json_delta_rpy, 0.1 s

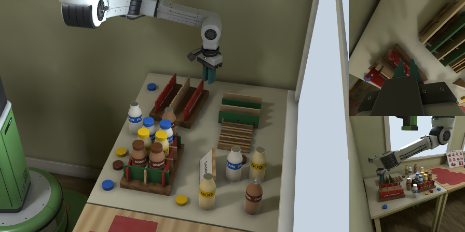R 747 262 922, 0 0 -100, 65 -76 0, 18. Base. Camera 627 -1355 2029, -1 78 -63, 100 1 0

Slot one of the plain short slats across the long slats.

{"arm": {"position": {"x": 9.1, "y": 1.8, "z": -2.1}, "rotation": {"roll": -0.1, "pitch": 0.1, "yaw": -4.2}}}
